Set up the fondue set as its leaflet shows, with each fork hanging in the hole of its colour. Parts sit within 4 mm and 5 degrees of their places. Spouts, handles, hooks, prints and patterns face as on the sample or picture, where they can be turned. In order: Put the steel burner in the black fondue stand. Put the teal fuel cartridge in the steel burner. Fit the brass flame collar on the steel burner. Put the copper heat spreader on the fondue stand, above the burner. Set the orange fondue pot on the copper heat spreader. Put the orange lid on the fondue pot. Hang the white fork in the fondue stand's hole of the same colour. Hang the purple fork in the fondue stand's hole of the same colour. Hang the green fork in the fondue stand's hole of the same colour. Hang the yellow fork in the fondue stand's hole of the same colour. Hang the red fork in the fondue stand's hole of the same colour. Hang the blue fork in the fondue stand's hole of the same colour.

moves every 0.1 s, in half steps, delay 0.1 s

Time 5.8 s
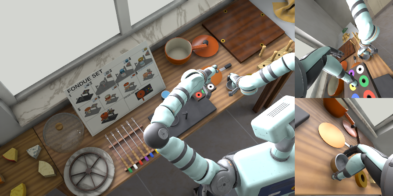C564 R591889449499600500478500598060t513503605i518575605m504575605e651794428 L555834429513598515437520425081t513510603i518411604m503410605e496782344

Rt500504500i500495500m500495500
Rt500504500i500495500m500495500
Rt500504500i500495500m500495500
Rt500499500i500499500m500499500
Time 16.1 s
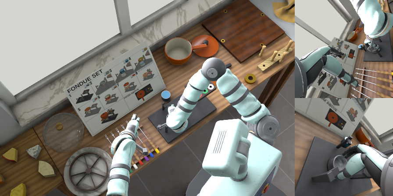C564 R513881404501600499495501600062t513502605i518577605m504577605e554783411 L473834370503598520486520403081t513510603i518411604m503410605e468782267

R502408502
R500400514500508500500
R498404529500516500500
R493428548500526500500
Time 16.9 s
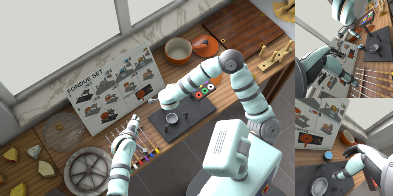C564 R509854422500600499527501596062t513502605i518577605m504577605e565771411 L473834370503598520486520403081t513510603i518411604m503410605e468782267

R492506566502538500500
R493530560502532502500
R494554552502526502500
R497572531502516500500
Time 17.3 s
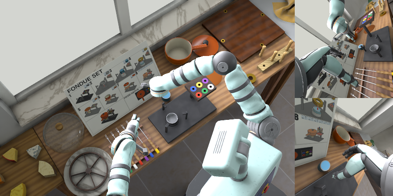C564 R507861435500600499551500586062t513502605i518577605m504577605e559780414 L473834370503598520486520403081t513510603i518411604m503410605e468782267

R500578512502506500500
R502564502
R504540497500500502500
R504518497
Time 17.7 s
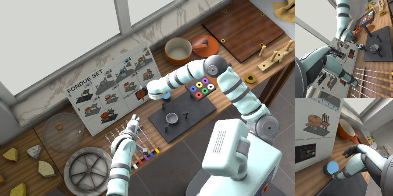C564 R506875437501600500553500585062t513502605i518577605m504577605e555789417 L473834370503598520486520403081t513510603i518411604m503410605e468782267

hold
hold
hold
R502508498
R502520498
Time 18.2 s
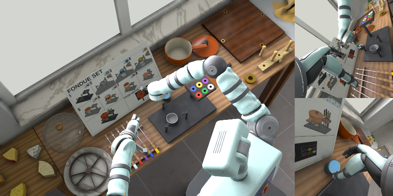C564 R506876437500600500553500585062t513502605i518577605m504577605e554790417 L473834370503598520486520403081t513510603i518411604m503410605e468782267

R502528498
R502532498500500502500
R502530500
R502522500
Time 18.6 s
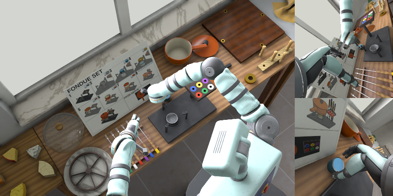C564 R506883437500600500553500585062t513502605i518577605m504577605e553794418 L473834370503598520486520403081t513510603i518411604m503410605e468782267

R504512497
hold
R502496500
hold
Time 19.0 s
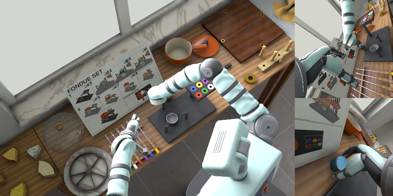C564 R506886436500600500553500585062t513502605i518577605m504577605e552796418 L473834370503598520486520403081t513510603i518411604m503410605e468782267

Rt500503500i500496500m500497500
Rt500505500i500494500m500495500
Ri500494500m500495500
Rt500505500i500494500m500495500
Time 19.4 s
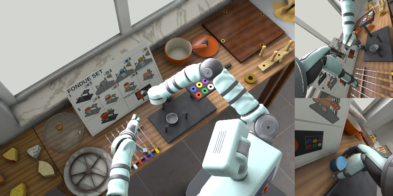C564 R506886437500600500553500585055t513505605i518572605m504573605e552796418 L473834370503598520486520403081t513510603i518411604m503410605e468782267

Rt500504500i500494500m500495500
Rt500504500i500494500m500495500
Rt499504500i500495500m500495500
Rt499504500i500500501m500495500
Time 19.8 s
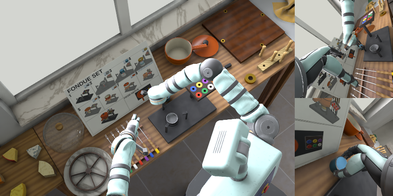C564 R506886437500600500553500585045t513509605i518566605m504567605e552796418 L473834370503598520486520403081t513510603i518411604m503410605e468782267

Rt500499500i500501500m500495500
Rt500503500i500498500m500499500
Rt501508499i500494499m500498499
Rt501514499i499492499m500497499
hold
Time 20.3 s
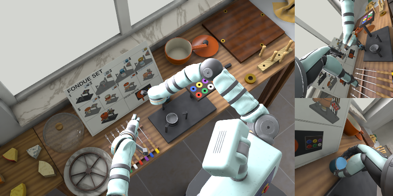C564 R506886437500600500553500585042t513510604i518565605m504565605e552796418 L473834370503598520486520403081t513510603i518411604m503410605e468782267

Rt500514499i499491499m500495499
Rt500513498i500491499
hold
hold
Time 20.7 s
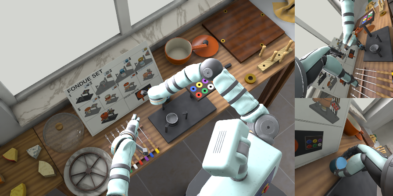C564 R506886437500600500553500585042t513511605i518565605m503565605e552796418 L473834370503598520486520403081t513510603i518411604m503410605e468782267

R502482500
R502462500
R504432499
R504408499
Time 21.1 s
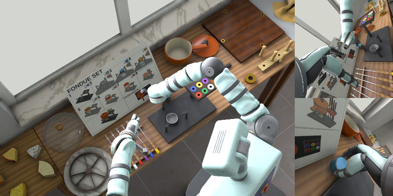C564 R506878437499600500553500585042t512511604i518565605m503565605e554790417 L473834370503598520486520403081t513510603i518411604m503410605e468782267

R504396497
R503394493500502500500
R505402477500508500500
R510414456500516498500
